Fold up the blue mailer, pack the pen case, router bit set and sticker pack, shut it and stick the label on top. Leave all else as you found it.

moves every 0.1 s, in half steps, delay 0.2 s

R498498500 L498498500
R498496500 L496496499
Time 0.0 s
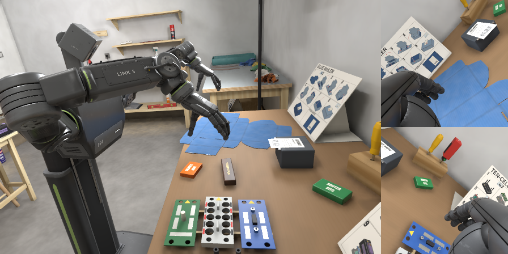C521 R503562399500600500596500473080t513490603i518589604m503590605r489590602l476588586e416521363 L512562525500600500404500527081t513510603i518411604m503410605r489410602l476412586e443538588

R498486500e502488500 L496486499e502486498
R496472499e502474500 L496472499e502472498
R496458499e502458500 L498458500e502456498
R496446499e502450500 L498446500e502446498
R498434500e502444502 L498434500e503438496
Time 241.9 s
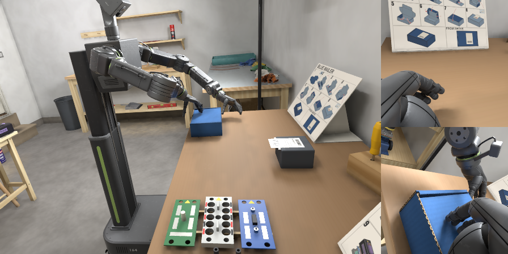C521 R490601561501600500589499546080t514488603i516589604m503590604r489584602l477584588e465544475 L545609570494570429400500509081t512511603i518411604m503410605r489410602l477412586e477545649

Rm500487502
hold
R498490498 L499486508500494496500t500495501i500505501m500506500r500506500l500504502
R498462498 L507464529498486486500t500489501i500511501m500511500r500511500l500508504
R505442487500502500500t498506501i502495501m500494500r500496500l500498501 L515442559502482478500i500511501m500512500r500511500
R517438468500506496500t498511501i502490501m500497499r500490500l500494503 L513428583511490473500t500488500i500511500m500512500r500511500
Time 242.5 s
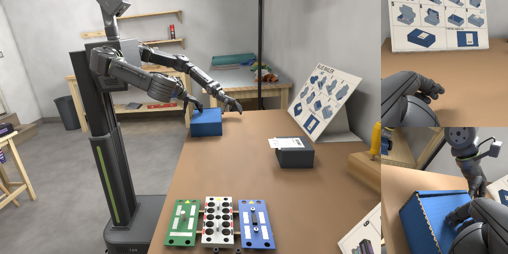C521 R490601561501600500589499546080t514488603i516589604m504585605r489584602l477584588e465544475 L545609570494570429400500508081t513510604i518413605m503411605r489411603l477413586e476545650

R534454442501510492500t499512501i501488501m500493499r500489500l500492503 L506426594519504474500t500496501i500501500m500501500r500506500l500503502
R551474414501514488500t500513500i500492499m500488499r500489500l500491503 L500428595524516477500t501484500i500507500m500504500r500506500l500507502e495398565
R551488412502514486500t500513500i500491499m500488500r500489500l500490501 L497440581522518483500t500496500i500502500m500504500r500502500l500507502e502394550
R534496440t500513500i500489500m500495500r500490500 L498462553i500503500r500503500e497438530
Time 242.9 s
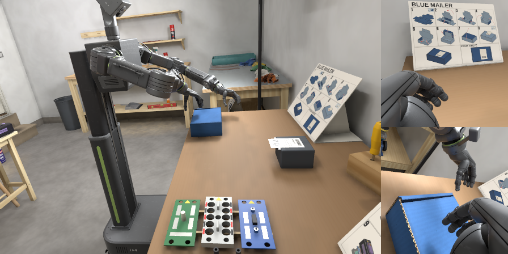C521 R493591556503600500590497543066t512498604i518579606m504575605r489576602l477578590e465539470 L548598583509574433401514503058t513496605i518426606m503425605r489425602l477420590e467548661

Rt500506500i500492500r500496500l500495500 L496482523t500496499i500504499e487498513
R501500494t500508500m500497500r500497500l500496500 Lt500502500i500501500e486534502
Rt500499500m500498500l500498500 Lt500502500e483550496
Rt500501500i500498500m500499500l500498500 Le481558492
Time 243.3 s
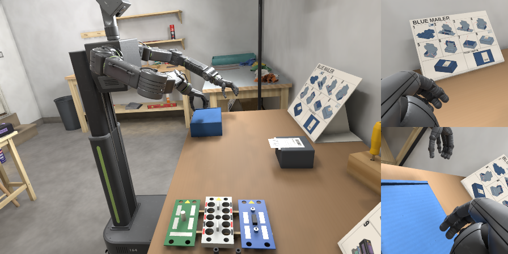C521 R500590545509600501592491538041t513512604i517567605m504565605r489564603l477568592e459537462 L548590593510580440403521512049t513490605i518429606m503429605r489428602l477430593e466537668

Rt501514497i500490499m500496499l500499500 Le479560490
Rt500501500i500499500m500499500 L496498498500500500500e478564484
Rt500504500i500498500m500498500 Le478566480
R505498489500502498500t500495501i500502500m500501500 L491498505504504500500t500505500i500496500m500496500r500496500l500494498e476556485
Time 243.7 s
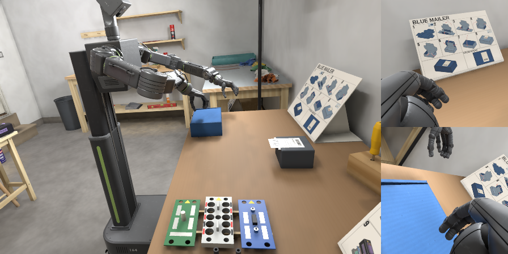C521 R500590545509600501592491538034t513517604i517563605m504563605r489563603l477566592e459537462 L548590594509580440403520512050t513492605i518429606m503429605r489429602l477430593e463546667

R525498455501508492500e479490474 L472494523512512497500i500495500r500495500e475522509
R547498418502514486500e461486454 L452488540522522496500m500496500e471486533
R561498393502518484500t500498500 L437488547528528497500l499495498
R566498384502520482500 L428490544530530499500
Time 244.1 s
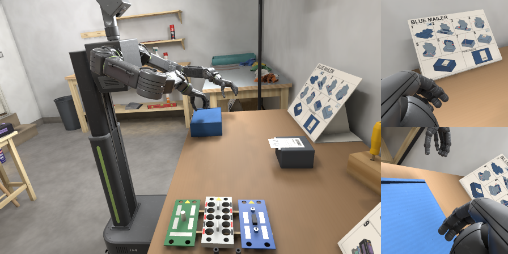C521 R502590543510599501593490536032t513518604i517562605m504562605r489563603l477565592e458537460 L546590595507581442403520516057t513495605i518426606m503426605r489426603l478428592e458555666

R566496384502520482500 L428494542530530501500
R568496384502520480500 L430496542532530502500
R568496384502518480500 L430496542533530504500
R568498386502518480500e465494476 L430496540533530506500
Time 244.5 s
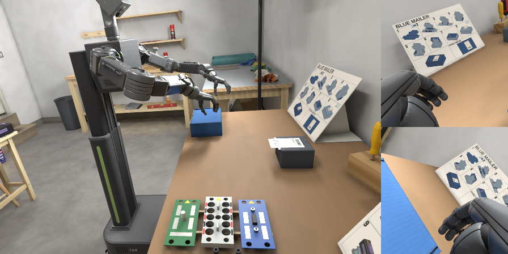C521 R514590524520598501595480525034t513516604i517562605m504562605r489563603l477565592e449535451 L535589603501590456408518535060t513497605i518424606m503424605r489424602l478426592e452548674

R566498386504518481500e474494483 L430496538533528506500
R568496386504520481500 L430496540533528504500
R568496386502520480500 L424496545534528498500
R568496388502520480500 L417496547534528494500
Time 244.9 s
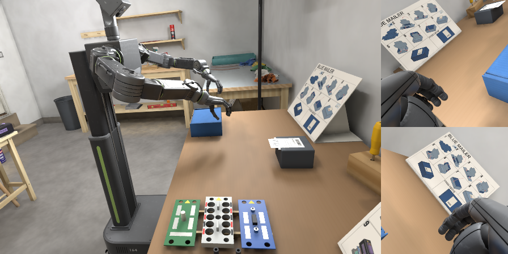C521 R527589504531595500594469515034t513516604i517562605m504562605r489563603l477565592e442534446 L523589611492597475415507552060t513497605i518424606m503424605r489424602l478426592e448542680

R566496388502520480500 L411496550531528491500
R566496386502520480500 L418496545527526493500
R566496388502520480500 L445498530518518496500
R568498388502520480500e520520518 L473500515
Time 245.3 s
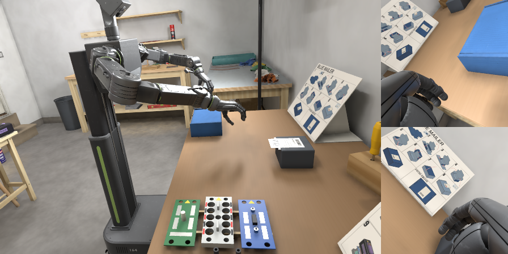C521 R540589484542591497591458503034t513516604i517562605m504562605r489563603l477565592e439535445 L509588619493600496425497566060t513497605i518424606m503424605r489424602l478426592e440534686

R570498390504520479500
R563498400502518482500 L498500500
R539498435
hold
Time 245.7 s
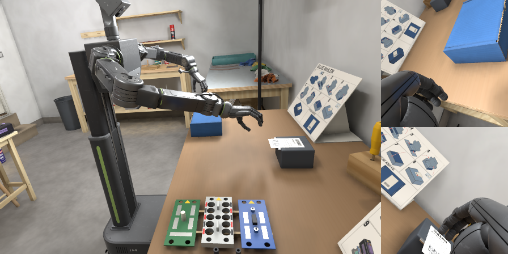C521 R552588464551586493585448492034t513516604i517562605m504562605r489563603l477565592e442538447 L503588624495600505430493571060t513497605i518424606m503424605r489424602l478426592e435529688

hold
R498498500
hold
hold
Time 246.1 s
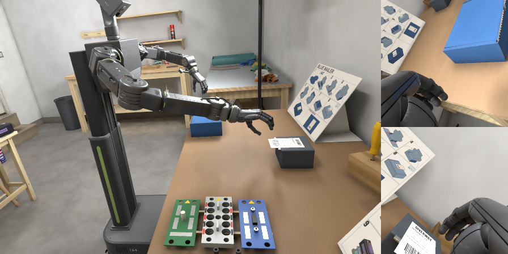C521 R557588455555583491582444488034t513516604i517562605m504562605r489563603l477565592e444541450 L503588624495600504430493571060t513497605i518424606m503424605r489424602l478426592e435529688

hold
hold
R498496502 L498500502
hold
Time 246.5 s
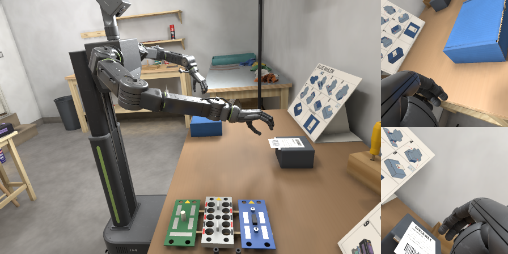C521 R558588455555583491582444488034t513516604i517562605m504562605r489563603l477565592e444541450 L503588624495600504430493571060t513497605i518424606m503424605r489424602l478426592e435529688

R498498502
hold
hold
L498498500
Rt500501500r500499500l500499500
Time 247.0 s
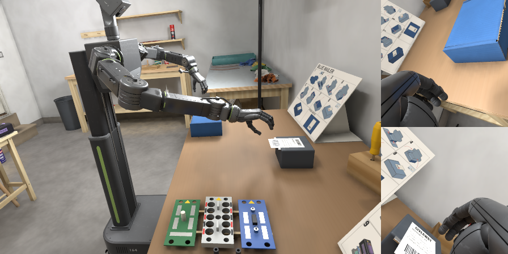C521 R558588455555583491582444488034t513516604i517562605m504562605r489563603l477565592e444541450 L503588624495600504430493571060t513497605i518424606m503424605r489424602l478426592e435529688

R502514500499500494500t500503500
R506538497498500484500t500500501i500501500r500499500
R510558495498502478500t500501500i500500501r500498500l500498500
R511564491498502478500t500506499i500497500m500499500r500497500l500497500
R515556490498502484500t500503499i500497500m500498500l500497500
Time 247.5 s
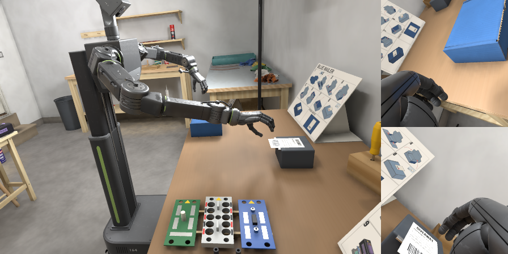C521 R559591455559580491579440488033t513517605i517563605m504562605r489562603l477564592e444545451 L503588624495600504430493571060t513497605i518424606m503424605r489424602l478426592e435529688

R523540489t500502500i500499500m500500501l500497500
R529520491t500498500l500499500
R532506495498502498500i501500500r500498500l500498500
R522500498t500504499i500497499m500498499r500497500l500497500
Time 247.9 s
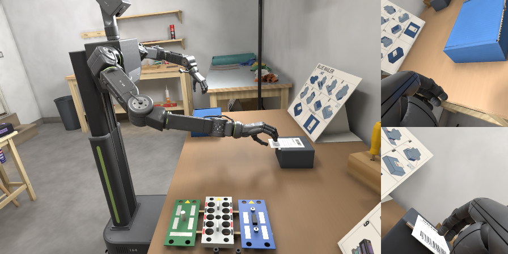C521 R563600454566575490574433488028t513520604i517561605m504561605r489559603l477561592e445561463 L503588624495600504430493571060t513497605i518424606m503424605r489424602l478426592e435529688

R508496499t500502501i500496500m500496500r500496500
R496492500500500500500t500503501i500496500m500495500r500496500l500496500
R492490501t500502500i500497500m500495500r500496500l500496500
R490490501t500505500i500495500m500495500r500496500l500495500
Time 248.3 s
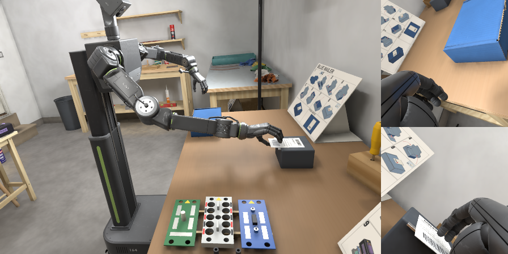C521 R567601453566574489573433489024t513522604i518558605m504559605r490556603l477558592e450564471 L503588624495600504430493571060t513497605i518424606m503424605r489424602l478426592e435529688

R490494501m500495500r500496500l500496500
R490494501i500496500m499495500r500496500l500496500
R490494501t500504500i500495500m499495500r500496500l500496500
R490492501t500505500m500495500r500494500l500495500
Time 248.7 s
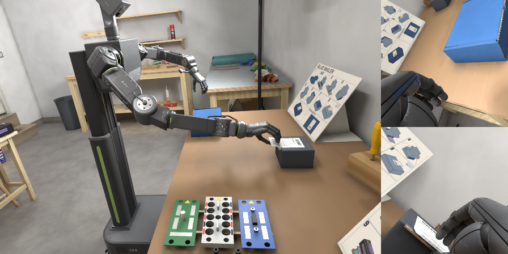C521 R566599453566574489573433489014t513526605i518553605m504553605r489551603l477552592e449562467 L503588624495600504430493571060t513497605i518424606m503424605r489424602l478426592e435529688

R490492501i500495500m500495500r500494500l500495500
R492494501t500505500i500495500m500494500r500495499l500495500
Rt500505500i500495500m500494500
Rt500505500i500495500
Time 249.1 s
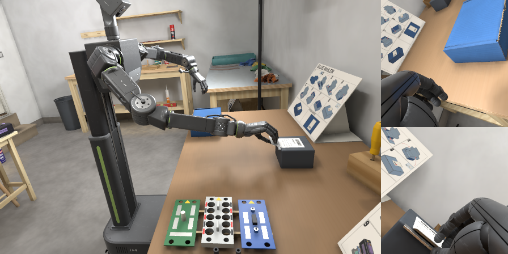C521 R565599453566574489573433489004t513531605i518548605m503547606r489544603l477547592e447561465 L503588624495600504430493571060t513497605i518424606m503424605r489424602l478426592e435529688

Rt500503499i500499499m500498499l500496500
R500488500t500508497i499497498m500498498
R506474499t501512495i499495497m501496497
R510462497t501512495r500499500
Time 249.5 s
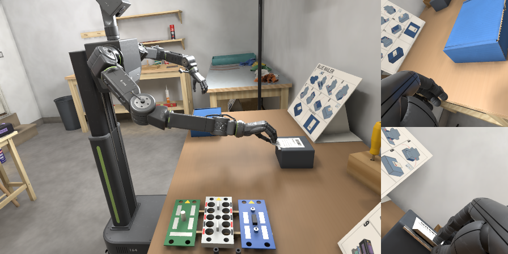C521 R564598454566574489573433489000t513532605i518545606m503545606r489543602l476543592e447560464 L503588624495600504430493571060t513497605i518424606m503424605r489424602l478426592e435529688

R512458497i500494498m501495498r501498499
R516452496m500495498
R520444496t501509497r500499500
R522438496r500501500
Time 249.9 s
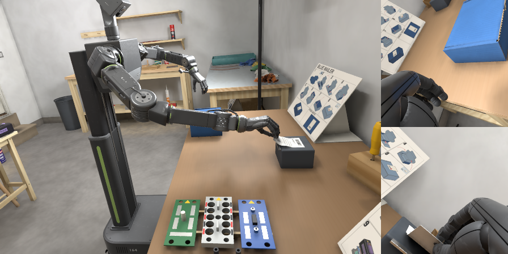C521 R567593453566574489573433489000t513535604i518544605m504544606r490542602l477541592e448556462 L503588624495600504430493571060t513497605i518424606m503424605r489424602l478426592e435529688

R522436496
R510422499
R494404501e497418458
R482420502e485428457
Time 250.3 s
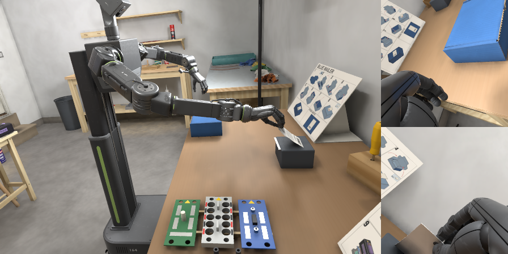C521 R571582452566574489573433489000t513535604i518544605m503543605r490542601l477541592e452548460 L503588624495600504430493571060t513497605i518424606m503424605r489424602l478426592e435529688

R484454500 L496498500
hold
hold
hold
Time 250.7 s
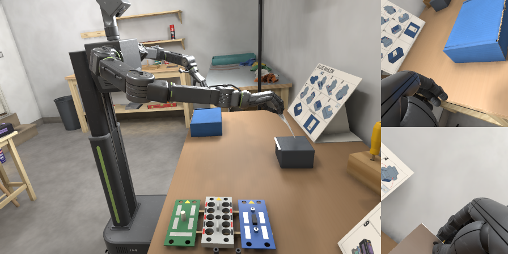C521 R569570453566574489573433488000t513535604i518544605m503543605r490543601l477541592e450537453 L503588624495600504430493571060t513497605i518424606m503424605r489424602l478426592e435529688

R474496541500498500500 L502498484502504500500t500499500m500501500l499500500
R448494578498496500500 L504494467502506500500t500494500i500505500m500507500r500506500l499503500
R429494606498494500500 L507492455502510500500t500490500i500510500m500510500r500510500l499503500
R426496613496494500500 L509492453502510500500i500504500m500502500r500505500l500500499
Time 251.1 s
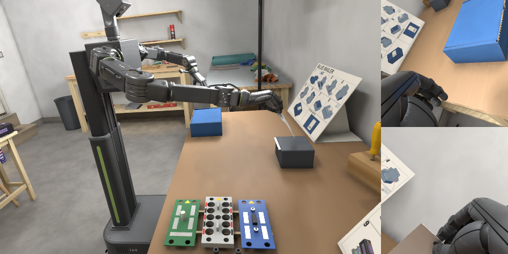C521 R567570456566574490573433489000t513535604i518544605m503543605r490543601l477541592e450536452 L503588623495600505431493572059t513496605i518424606m503425605r489424602l477427592e436529688

R426496617498494500500e476498485 L511494453502510502500t500500499i500499500m500501500l499496499
R426498617498494500500e487498491 L513494452502510502500t500498500i500502500m500503500r500502500l499498498
R428496617498492500500 L513494452502510502500t500491499i500507499m500504499l499501498
R426496617496492500500 L511494453502510500500t502476495i500514498m500507498l500503499
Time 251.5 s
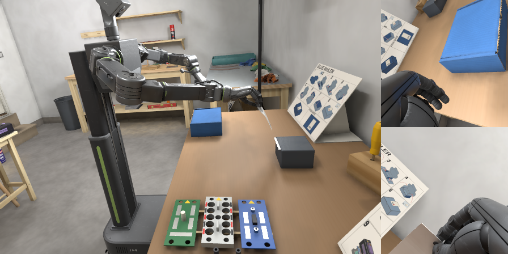C521 R555569476566574490574433492000t513535604i518544605m503543605r490543601l477541592e443536448 L505587614494600507436491576047t513489604i518429606m503430605r489431603l477430593e442535685

R426494617496492500500 L509492453502508500500t500501500i500501500m500501500l500499500
R426494615 L509494453502508500500t500508501l500501500
R426496615498494502500e522514520 L509494453502510502500l500501500
R428496615498492502500e529516525 L511494453502510502500
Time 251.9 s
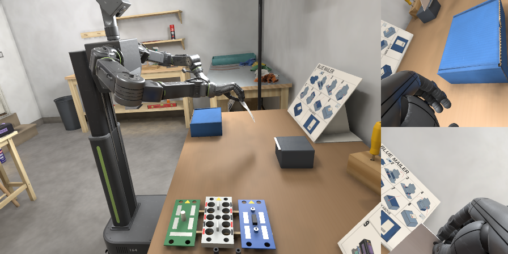C521 R542569496567574491574433497000t513535604i518544605m503543605r490543601l477541592e442537447 L508586606494599508440490579029t513478603i518438605m503436605r489433603l477431592e449540680

R428498617496492500500e536520532 L511492451502510500500
R428500617496492500500e541530544 L511492453502510500500
R430500610e541534548 L509492455502510500500
R433500606498494500500e526566555 L507494457502508500500
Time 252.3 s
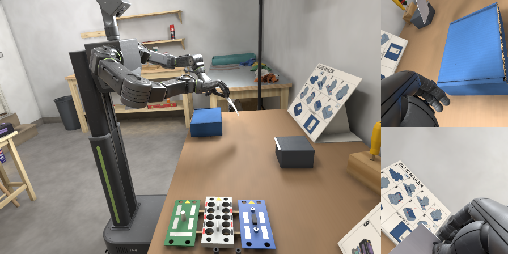C521 R530569516567574492574433501000t513535604i518544605m503543605r490543601l477541592e446540451 L510585598493599510445488583040t513487604i518434606m503435605r489433603l477432592e456544674

R435500606498494500500e486636578 L507494457502508500500
R435504604498494500500e445688607 L509494455502508500500
R439512589498496500500e426682617 L509494455502510502500e538496464
R448522572e429636604 L509492453502510502500e540486463
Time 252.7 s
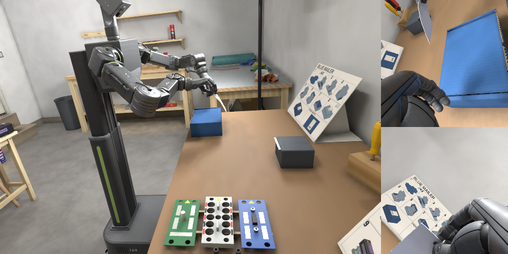C521 R518569535566574494575434505000t513535604i518544605m503543605r490543601l477541592e451552461 L512584590494599512450486585040t513487604i518434606m503435605r489433603l477432592e462546668

R465536548e436590575 L509492453502510502500e538484464
R481552526e439560547 L511492451502510500500e538486462
R485560510500500496500e436546525 L511494451502510500500e536482462
R476560503499498494500e429538516 L511494451502510500500e534482462
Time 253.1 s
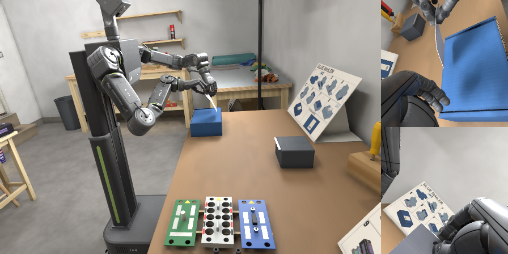C521 R510573547566575494575434507000t513535604i518544605m503543605r490543601l477541592e439578479 L514583582493599514455485588040t513487604i518434606m503435605r489433603l477432592e469545661

R466556502499500492500e423536513 L509494453502508502500
R460554502499500490500e419532513 L509492453502508502500
R458554505498500486500t501511496e425526510 L503508439500508500500e532488448
R460554504498500484500 L497530416e533500434
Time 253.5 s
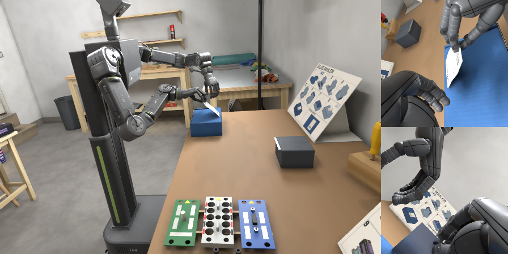C521 R506583548569572494573432507000t513534604i518544605m503543605r490543601l477541592e427585483 L516582574493599516461483590040t513487604i518434606m503435605r489433603l477432592e475542654

R464558502498500482500t501511496l500499500 L491550396e531514418
R468560502498500482500 L485558387500500500500
R476548501498500486500 L486548409
R486528502t500511496 L490528447
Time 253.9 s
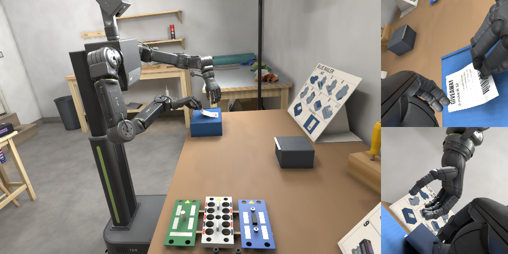C521 R500593549575565493566425508000t513535604i518544605m503543605r490543601l477540592e415589484 L516588560493598516463482591040t513487604i518434606m503435605r489434603l477432592e481542644

hold
hold
R498498502
hold
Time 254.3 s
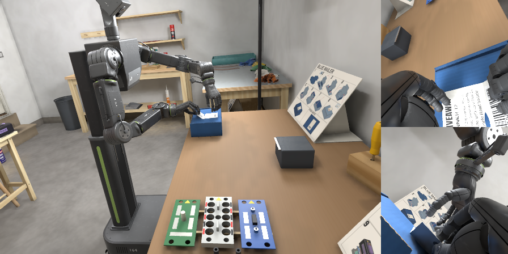C521 R498598549578562493562422508000t513535604i518544605m503543605r490543601l477540592e411589483 L515593550493598516463482591040t513487604i518434606m503435605r489434603l477432592e483545634

L498510500
L498528500
L498538500
L498538500
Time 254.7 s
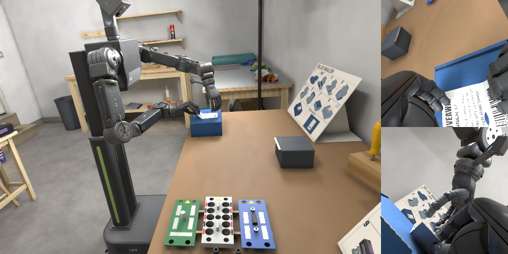C521 R498598549578562493562422508000t513535604i518544605m503543605r490543601l477540592e411589484 L515594550493598516463482591040t513487604i518434606m503435605r489434603l477432592e483545634

L498528500
Rt501510496
R498496500t500505498i500497499m500498499
R500494502t500501500i500501500m500501500
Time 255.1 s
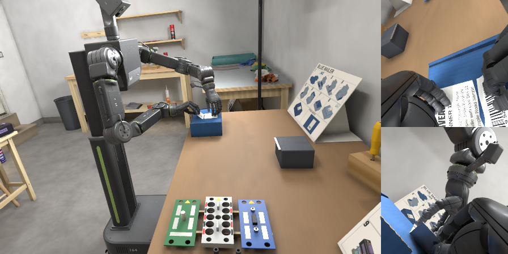C521 R498598549578562493562422508000t513535604i518544605m503543605r490543601l477540592e411589484 L515599550494599515463483591039t513487604i518436605m503436605r489434603l477432592e482548633

R500490502t500499500r500501500l500501500 Lm500498501
R498488502t500501500r500501500 Li500497501m500497501
R492484503t500500499m500501500r500501500 Li500496501
R482482504t500502499l500501500 Lm500496501
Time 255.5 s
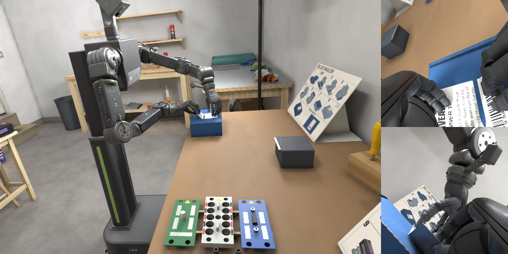C521 R498597549578562493562422508000t513533605i518545605m503544605r490543601l477540592e412589484 L515599550494599515463484592038t513487604i518436605m503436605r489434603l477432592e482548633

R466478506t500498499i500506500m500507500r500506500l500505500
R447474508t500495498i500509500m500509500l499515501 Li500494500
R445470480t500500498i500505500m500506500r500507501l499513501 Li499492500m500495501
R457466438t499500497i500505500m500505500r500507501l500507500 Li499490501m499494502
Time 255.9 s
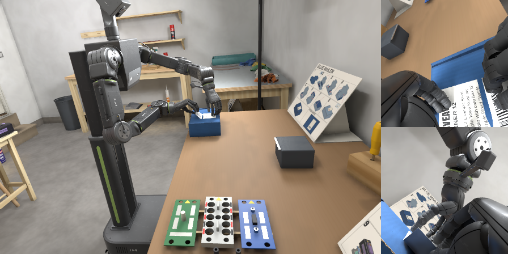C521 R495595549578562493562422508010t513525606i518548605m503547605r490546601l477543592e411590484 L515599550494599515463484592037t513487604i518439605m504436604r489434603l477432592e482549633

R477464398t499501498i500504500m500504500r500506501l501505499e477452400 L498508504i499488502
R499468377t497494498i500509500m500509500r500509500l501507499e486436387 L496502502i499489501m499497501
R518478373t496487498i500513500m500513500r500509500l500513500e494426390 L484502504i499490501m500502499
R532484374t495479499i500516500m500515500r500513500l500517500e495420400 L468504505
